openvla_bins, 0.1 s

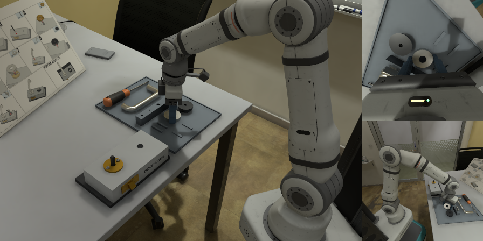R -28 -22 1095, -5 78 62, 4 63 -78, 52. Base. Camera 691, 5 -78 -62

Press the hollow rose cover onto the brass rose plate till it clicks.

128 124 125 128 128 128 98 128 128 128
